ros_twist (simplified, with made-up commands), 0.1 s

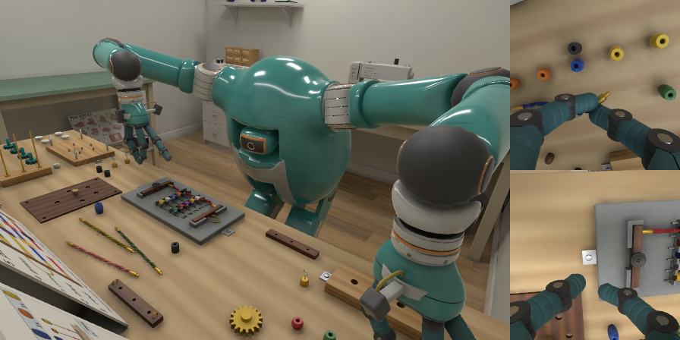R 394 -201 94, 1 10 -99, 0 99 10, 57, tips 0 -17 145, 12 103 128, -12 10 147. L 549 512 94, 3 7 -100, -34 -94 -7, 41, tips 0 3 142, 12 -5 144, -12 -103 128. Base. Camera 851 517 434, -73 -54 -42, -60 80 4

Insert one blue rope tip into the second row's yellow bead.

right_twist: {linear: {x: 0.000, y: 0.000, z: 0.000}, angular: {x: 0.00, y: 0.00, z: 0.00}}
right_gripper: {position: 0.057}
right_thumb: {thumb_x: 0.000, thumb_y: 0.000, thumb_z: 0.000}
right_index: {index_x: 0.000, index_y: 0.000, index_z: 0.000}
right_middle: {middle_x: 0.000, middle_y: 0.000, middle_z: 0.000}
left_twist: {linear: {x: 0.001, y: -0.045, z: 0.217}, angular: {x: 0.00, y: 0.06, z: -0.20}}
left_gripper: {position: 0.027}
left_thumb: {thumb_x: 0.000, thumb_y: -0.028, thumb_z: -0.029}
left_index: {index_x: 0.000, index_y: 0.030, index_z: -0.009}
left_middle: {middle_x: 0.000, middle_y: 0.000, middle_z: 0.000}
cmd_vel: {linear: {x: 0.000, y: 0.000}, angular: {z: 0.00}}
